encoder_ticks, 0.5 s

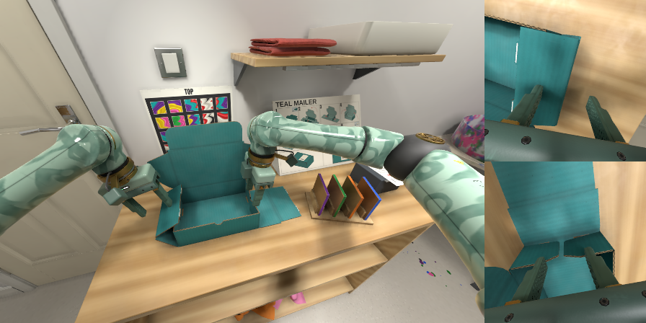R joints 103 38 -86 100 126 -105 6, 535 -140 76, 0 12 -99, -100 -1 0, 55. L joints 86 35 -61 97 125 -119 98, 551 135 86, 0 -26 -97, 0 97 -26, 64. Torso joints 197. Base. Head -15 36. Camera 215 -22 445, 78 -21 -59, -26 -97 0
3220,2475,1075,3191,3476,848,2111,55,3030,2445,1352,3152,3468,694,3163,64,197,0,0,2048,1878,2458

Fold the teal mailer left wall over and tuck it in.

3212,2473,1072,3189,3470,851,2108,56,2983,2416,1398,3152,3427,776,3124,75,196,0,0,2048,1879,2458
